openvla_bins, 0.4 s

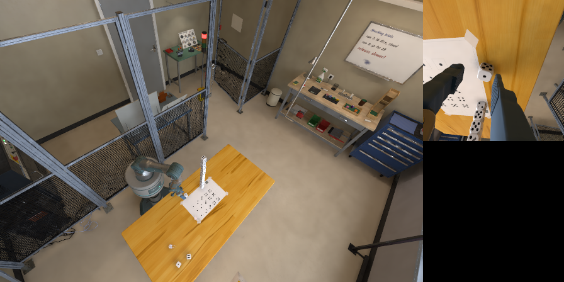R -311 552 1881, 23 47 85, -43 -74 52, 57. Base. Camera 1926, 8 -61 -79

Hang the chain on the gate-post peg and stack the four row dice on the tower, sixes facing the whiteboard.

137 142 156 128 128 128 161 128 128 128
